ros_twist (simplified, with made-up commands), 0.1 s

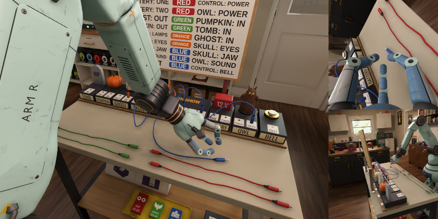R 407 -211 71, 22 -69 -69, -17 67 -73, 23, tips 0 -19 146, 17 10 146, -17 10 146. Base. Camera -41 -224 491, 77 30 -56, 36 -93 0

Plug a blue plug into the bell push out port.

twist: {linear: {x: -0.014, y: -0.013, z: -0.082}, angular: {x: 0.00, y: 0.00, z: 0.00}}
gripper: {position: 0.023}
thumb: {thumb_x: 0.000, thumb_y: 0.000, thumb_z: 0.000}
index: {index_x: 0.000, index_y: 0.000, index_z: 0.000}
middle: {middle_x: 0.000, middle_y: 0.000, middle_z: 0.000}
cmd_vel: {linear: {x: 0.000, y: 0.000}, angular: {z: 0.00}}
